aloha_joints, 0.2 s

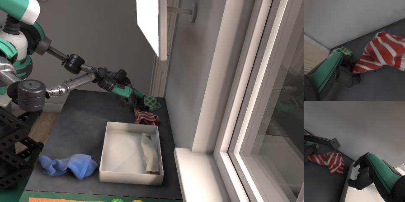R joints 91 47 -83 103 38 -60 69, 649 -126 137, 28 9 -96, 96 0 28, 28, tips 15 17 124, 15 76 126, 7 44 74, -10 40 66, -21 39 59. L joints 68 9 -51 63 16 -77 63, 697 69 16, 2 -9 -100, -93 -37 2, 22, tips 15 -21 124, 15 -73 126, 7 -43 74, -10 -40 66, -21 -39 59. Torso joints 186. Base. Camera 620 -1410 808, 10 89 -44, 99 -4 13
[1.182, 0.162, -0.893, 1.093, 0.284, -1.337, 1.092, 0.23, 0.015, -0.021, 0.124, 0.015, -0.073, 0.126, 0.007, -0.043, 0.074, -0.010, -0.040, 0.066, -0.021, -0.039, 0.059, 1.591, 0.812, -1.452, 1.790, 0.655, -1.044, 1.205, 0.29, 0.015, 0.017, 0.124, 0.015, 0.076, 0.126, 0.007, 0.044, 0.074, -0.010, 0.040, 0.066, -0.021, 0.039, 0.059, 0.186, 0.000, 0.000, 0.000]

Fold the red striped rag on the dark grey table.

[1.183, 0.159, -0.892, 1.082, 0.288, -1.334, 1.089, 0.19, 0.015, -0.023, 0.124, 0.015, -0.068, 0.125, 0.006, -0.044, 0.075, -0.010, -0.040, 0.066, -0.021, -0.039, 0.059, 1.592, 0.812, -1.452, 1.789, 0.656, -1.044, 1.204, 0.29, 0.015, 0.017, 0.124, 0.015, 0.076, 0.126, 0.007, 0.044, 0.073, -0.010, 0.040, 0.066, -0.021, 0.039, 0.059, 0.186, 0.000, 0.000, 0.000]
